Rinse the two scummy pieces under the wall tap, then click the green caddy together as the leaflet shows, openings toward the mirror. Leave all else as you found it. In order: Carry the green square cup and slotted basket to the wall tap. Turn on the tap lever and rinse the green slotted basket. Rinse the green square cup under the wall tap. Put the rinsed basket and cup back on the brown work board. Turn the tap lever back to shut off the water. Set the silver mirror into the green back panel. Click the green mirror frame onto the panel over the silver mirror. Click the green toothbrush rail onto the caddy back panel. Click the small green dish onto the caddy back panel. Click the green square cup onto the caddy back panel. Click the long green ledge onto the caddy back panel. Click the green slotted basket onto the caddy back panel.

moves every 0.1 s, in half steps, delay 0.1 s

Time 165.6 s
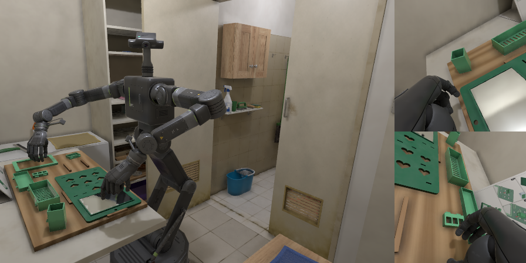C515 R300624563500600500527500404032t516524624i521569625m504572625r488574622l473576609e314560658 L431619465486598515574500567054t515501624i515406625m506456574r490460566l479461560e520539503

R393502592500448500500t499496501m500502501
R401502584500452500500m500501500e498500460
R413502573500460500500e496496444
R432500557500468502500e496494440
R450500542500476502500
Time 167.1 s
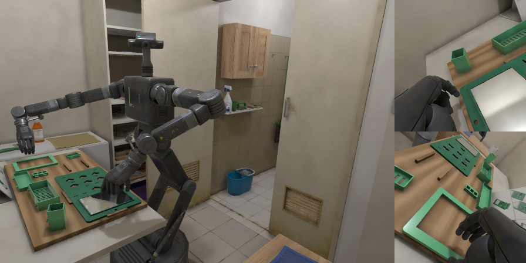C515 R271625587500600500567500426038t515520625i521573626m504573625r488574622l473576609e314560644 L431619465486598516574500567054t515501624i515406625m506456574r490460566l479461560e520539503

hold
hold
hold
hold
R502508504
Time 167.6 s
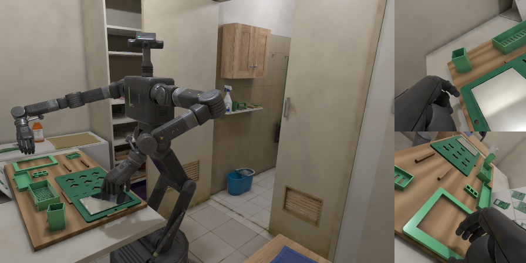C515 R271625587500600500567500426038t515520625i521573626m504573625r488574622l473576609e314560644 L431619465486598516574500567054t515501624i515406625m506456574r490460566l479461560e520539503

R504518508
R504532508502500500500
R504536508
R502538506
R502534504
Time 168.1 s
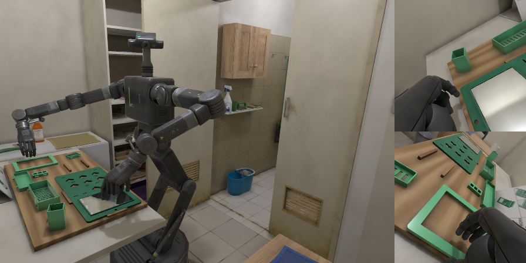C515 R272631588500600501567500426038t515520625i521573626m504573625r488574622l473576609e315563642 L431619465486598515574500567054t515501624i515406625m506456574r490460566l479461560e520539503

R500526502
R500518502
hold
hold
hold
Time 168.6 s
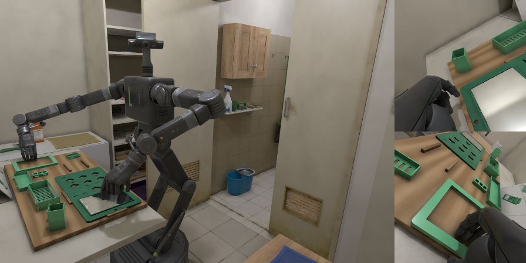C515 R272636588500600501567500426038t515520625i521573626m504573625r488574622l473576609e316565639 L431619464486598516574500567054t515501624i515406625m506456574r490460566l479461560e520539503

Rt500504500i500497500m500497500r500497500l500498500
Rt500506500i500494500m500495500r500495500l500496500
Rt500506500m500495500r500495500l500496500
Rt500505500i500494500m500495500r500495500l500496500
Rt500505500i500494500m500495500r500495500l500495500
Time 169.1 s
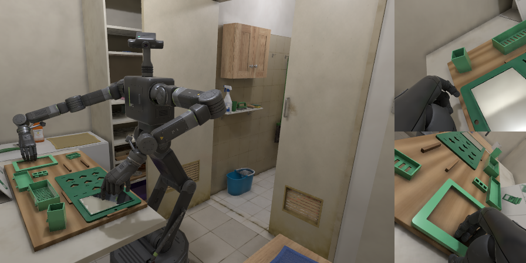C515 R272636588500600501567500426027t515526625i521568626m504568625r488569622l473572609e316565639 L431619465486598516574500567054t515501624i515406625m506456574r490460566l479461560e520539503

Rt500505500i500494500m500495500r500495500l500495500
Rt500505500i500494500m500495500r500495500l500495500
Rt500505500i500494500m500495500r500495500l500495500
Rt500500499i500499500m500495500r500495500l500495500
Rt501507498i500495498m500499499r500493500l500493500
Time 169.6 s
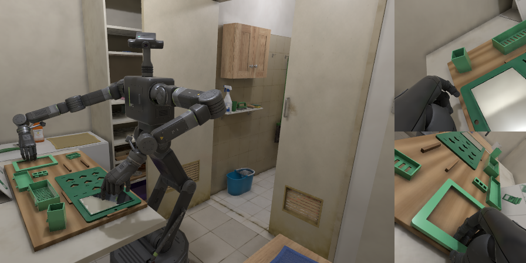C515 R272636588500600501567500426015t515531625i521561626m504561626r488561622l472564609e316565639 L431619465486598516574500567054t515501624i515406625m506456574r490460566l479461560e520539503

Rt502519494i500490496m500497498l500493500
Rt503530488i499485494m500495497r500496498
Rt503533486i499484494m501493497r501494498
Ri499483493
R502494502r501495498
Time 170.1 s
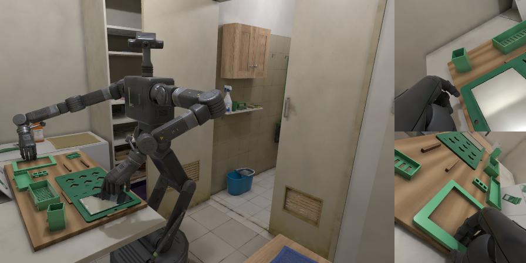C515 R272636588500600501567500426012t516533624i521560626m504560625r487558622l472556609e316565639 L431619465486598516574500567054t515501624i515406625m506456574r490460566l479461560e520539503

R500472502i499482493r500494498
R504444500
R523420483e486462557
R551414466
R584438445
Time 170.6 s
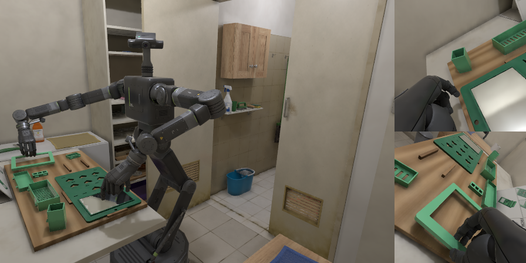C515 R273628587500600501567501426012t517533624i521561626m505560625r487557622l472556609e314562646 L431619464486598516574500567054t515501624i515406625m506456574r490460566l479461560e520539503

R607468428
R623492415t501530487i499480492e502502512
R625498413e500502492
R625498413e501504482
R625498415e501508468
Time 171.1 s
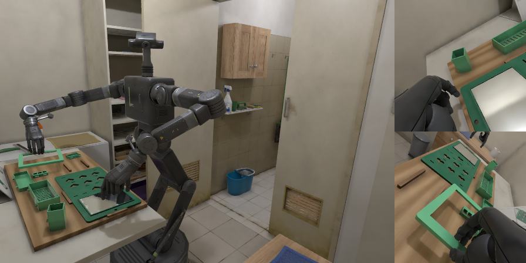C515 R300620568500600501567501426012t517533624i519561626m505560625r487557622l472556609e313559651 L431619465486598515574500567054t515501624i515406625m506456574r490460566l479461560e520539503

R625496415t500529487r501495498e502508456
R621496415e504508446
R619498417e506506436
R623498415e509506426
R623498415e513502419
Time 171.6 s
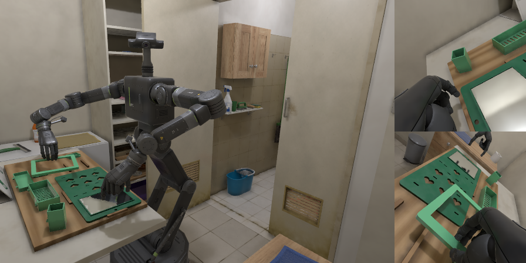C515 R330620548500600501567501426012t517534624i519561626m505560625r487557622l472556609e314561637 L431619464486598516574500567054t515501624i515406625m506456574r490460566l479461560e520539503

R621496417t499529487
R621498417
R621498417
R619498417e544502396
R619496417e552498396
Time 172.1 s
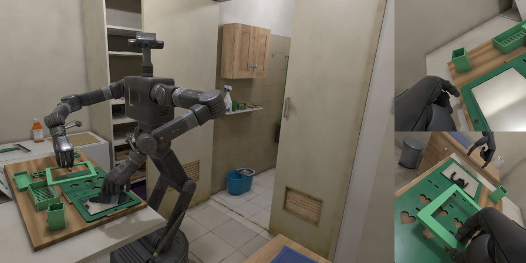C515 R359620527500600501567501426012t516534624i519561626m505560625r487557622l472556609e322562615 L431619464486598516574500567054t515501624i515406625m506456574r490460566l479461560e520539503

R621496415t498529488r501494497e562498396
R621498417e572500397
R623498417e582498401
R619498419
R605510430
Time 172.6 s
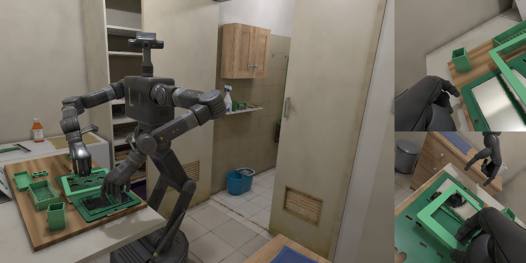C515 R386620509500600501567501426012t516533624i519561626m505560625r487557622l472556609e335561595 L431619464486598516574500567054t515501624i515406625m506456574r490460566l479461560e520539503

R582524445
R549536468
R520540489
R500530502
hold
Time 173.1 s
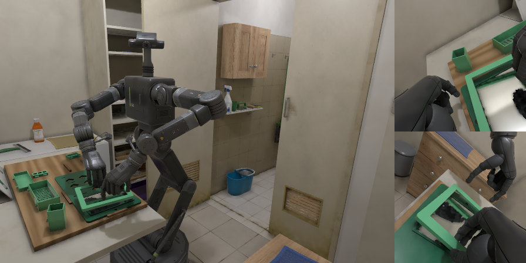C515 R403626497500600501567501426012t515533624i519561626m505560625r487557622l472556609e352565583 L431619464486598516574500567054t515501624i515406625m506456574r490460566l479461560e520539503

hold
L500498502
hold
R500500502496494498500
R498506502494486496500t497529487i501480492m500494498r501495498
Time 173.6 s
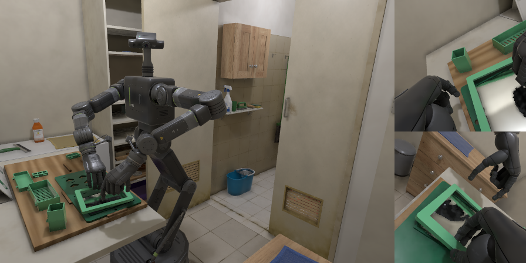C515 R403628497500600501567500426012t515533624i519561626m505560625r487557622l472556609e353567583 L431619464486598516574500567054t515501624i515406625m506456574r490460566l479461560e520539503

R496512502492480494500
R496514502492480492500
R498510504494484494500t499529488i498481493r501497498
hold
hold
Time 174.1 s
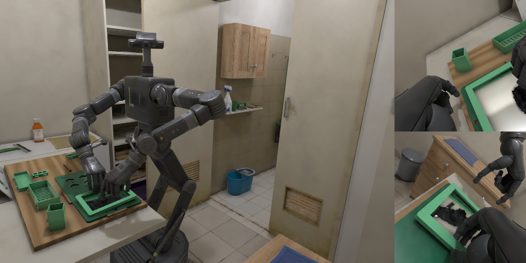C515 R402631497505600496576494435012t515533624i522561626m504560625r488555620l472556609e354571584 L431619464486598516574500567054t515501624i515406625m506456574r490460566l479461560e520539503

Rt498528488i499479491m500493496r500499500
hold
hold
R500498504498498500500
R500500504496498500500
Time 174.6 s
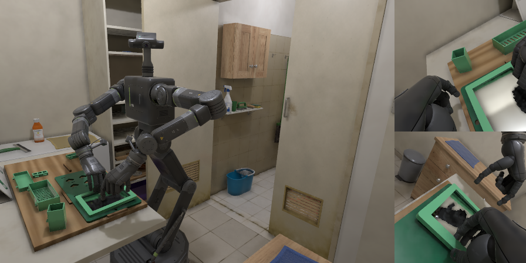C515 R402631497505600495576493436012t515534624i521562626m504560625r488555620l472556609e354572584 L431619464486598516574500567054t515501624i515406625m506456574r490460566l479461560e520539503

R500502506492498500500
R500502508490500500500
R500504508
R500508506
R500510504
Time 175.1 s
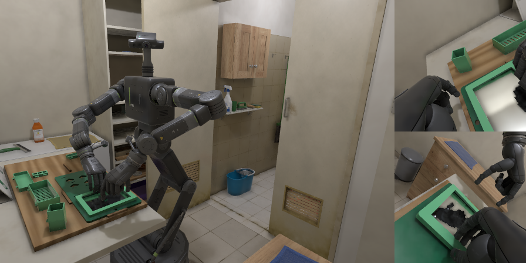C515 R402632497504599490576490436012t515534624i521562626m504561625r488555621l472556609e352573586 L431619464486598516574500567054t515501624i515406625m506456574r490460566l479461560e520539503

R502508502e508500496
R500508502e506498496
R500498504e504500498
Rr500501501e504506500
hold
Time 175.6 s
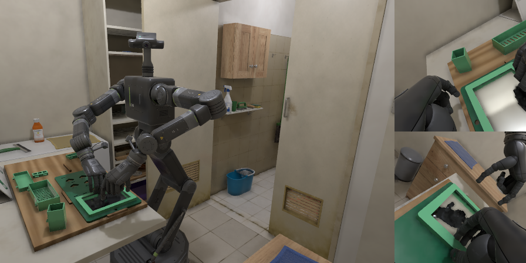C515 R402634497504599490576490436012t515534624i521561626m504560625r488555620l472556609e352574587 L431619465486598515574500567054t515501624i515406625m506456574r490460566l479461560e520539503

hold
hold
hold
Rt498523491i499483493m500494497 L496504508498500498500
Rt499509497i500493498m500498499 L491512514494500494500
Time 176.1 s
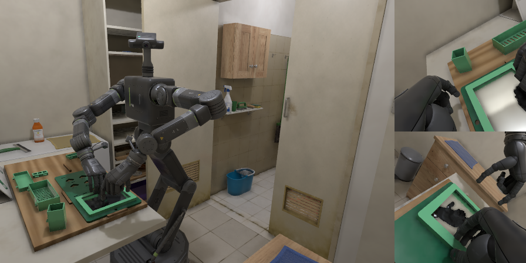C515 R402634497504599490576490436012t515534624i521562626m504560625r488555620l472556609e352574587 L431619464486598515574500567054t515501624i515406625m506456574r490460566l479461560e520539503

Rt500499500i500501500m500501500r500501500 L485522521492500492500
Rt500499500l500502500 L483526523488500490500
Rt500498500i500501500m500502500r500503500l500503500 L481532525488500490500
Rt499498500i500502500m500502500r500504500l500503500 L483536523488500490500
Rt499495500i500504500m500505500r500508501l500506500 L487534517
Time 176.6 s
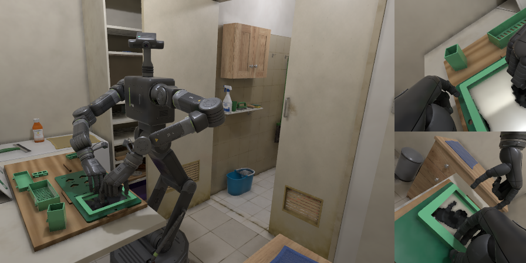C515 R402634497504599490577490436017t515531624i521564626m503563625r488557620l472558609e352574587 L428625468493599508574500567054t515501624i515406625m506456574r490460566l479461560e519551503

R498496502t500493500i500508499m500507500r500512501l500509500 L492530510496500496500
R500488502m500505500l500509500 L498522504
R498478502i500503499l500508500 L500516504
R494470508504506502500i500499500 L500508504
R487472517510514504500
